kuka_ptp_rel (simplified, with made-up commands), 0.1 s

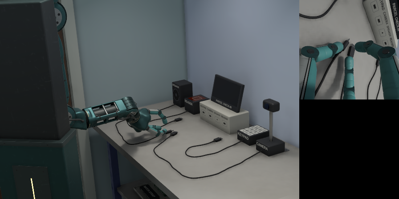R joints 45 -6 96 40 -60 30, 438 -268 38, 62 -61 -50, -43 -79 43, 26, tips 0 -21 152, 18 11 152, -18 10 152. Torso joints 747. Base. Camera -1394 -710 799, 92 24 -32, 23 -97 -7

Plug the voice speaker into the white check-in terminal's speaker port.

PTP_REL {A1 -0.03, A2 0.47, A3 -1.53, A4 0.42, A5 0.82, A6 -0.79}
GRIP(27.3)
